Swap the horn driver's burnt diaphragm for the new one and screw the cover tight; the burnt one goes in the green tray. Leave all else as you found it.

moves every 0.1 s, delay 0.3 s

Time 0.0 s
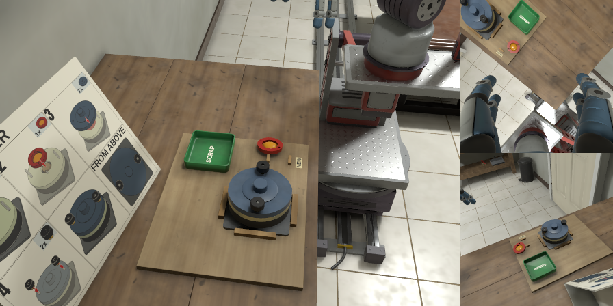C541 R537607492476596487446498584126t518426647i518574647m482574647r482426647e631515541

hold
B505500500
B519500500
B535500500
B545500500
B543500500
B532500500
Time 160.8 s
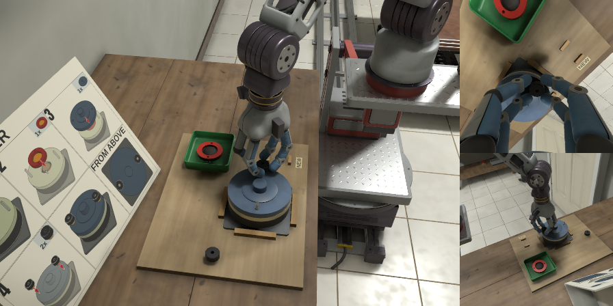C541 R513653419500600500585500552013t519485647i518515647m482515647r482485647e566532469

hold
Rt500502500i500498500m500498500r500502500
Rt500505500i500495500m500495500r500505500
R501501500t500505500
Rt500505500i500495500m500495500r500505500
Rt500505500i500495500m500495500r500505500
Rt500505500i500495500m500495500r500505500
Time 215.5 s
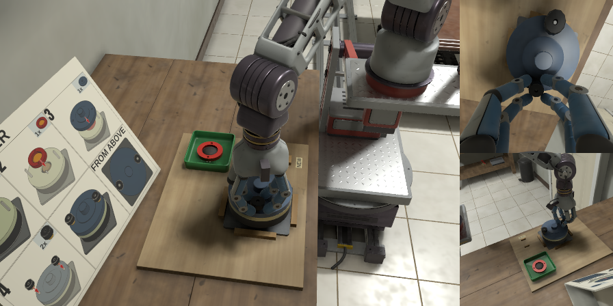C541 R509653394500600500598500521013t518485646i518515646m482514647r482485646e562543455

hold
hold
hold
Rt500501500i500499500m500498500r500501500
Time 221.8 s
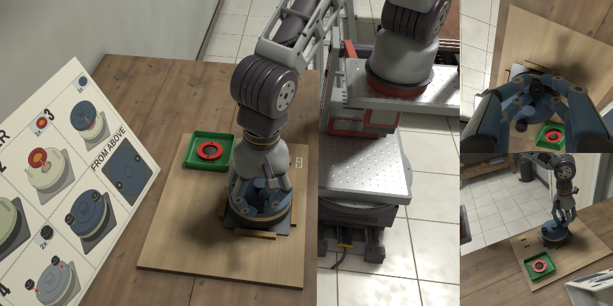C541 R509653394500600500405500470013t518485647i518514646m482514646r482485646e562543455

R500500500500439500500
R500501500500439500500
R500500500500439500500
R499500500500439500500
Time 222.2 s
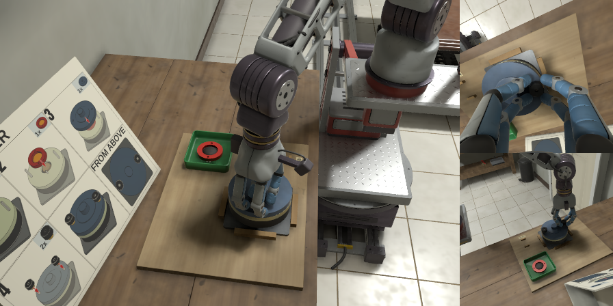C541 R509653394500600500462500408013t519485647i518514646m482514646r482485646e562543455

R500500500500439500500
R500500500500438499500
R500500500500438499500
R500500500499439500500
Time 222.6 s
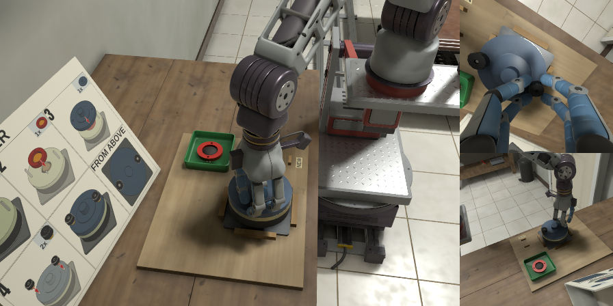C541 R509653394500600500545500411013t518485647i518514646m482514646r482485646e561543455

R500499500499439500500
R500499500500439500500
R500501500500441500500
R500500500500454500500
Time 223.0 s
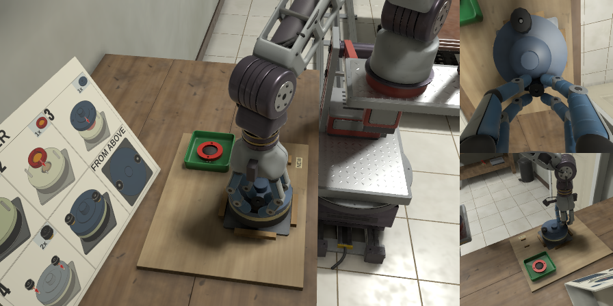C541 R509653394500600500597500477013t518485647i518514646m482514646r482485646e561543455

R500500500500470500500
R500500500500485500500
hold
hold
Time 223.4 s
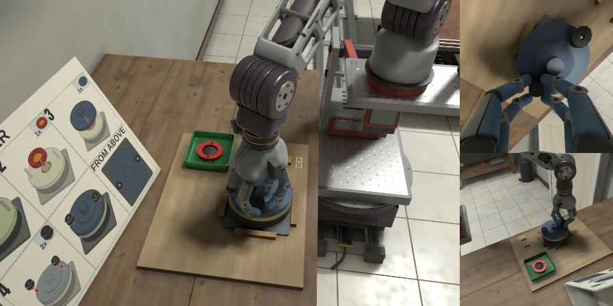C541 R509653394500600500585500553013t518485647i518514646m482514646r482485646e561543455

hold
Rt500504500i500497500m500497500r500503500
R500499500t500506500i500495500m500496500r500505500
Rm500495500
Rt500506500i500495500m500495500r500505500
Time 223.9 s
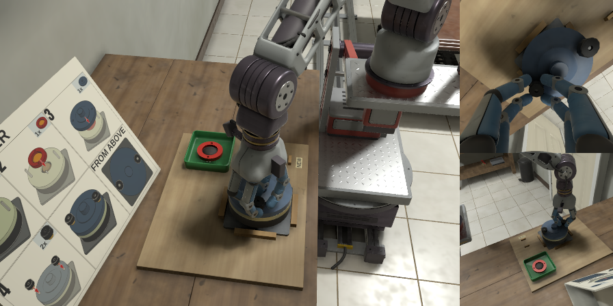C541 R509653394500600500577500564013t518485647i518514646m482514646r482485646e561543455

R500500500500501500500t500505500i500495500m500495500r500505500
R500500500500502500500t500505500i500495500m500495500r500505500
R500500500500508500500t500501500i500498500m500497500r500502500
R500500500500517500500t500514493i500481491m500482491r500518491
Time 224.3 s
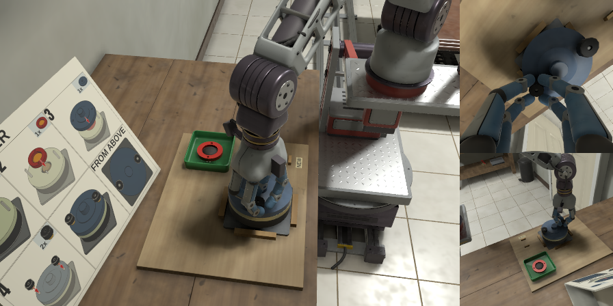C541 R509653394500600500577500564002t519491647i518510647m482510646r482490646e561543455

R500500500500535500500t500526484i500465477m500466477r500534477
R500500500500551500500t500524485i500467478m500468479r500532479
R500500500500559500500t500528482i500463473m500464474r500536474
R500500500500561500500t500531478i500458466m500461468r500538469
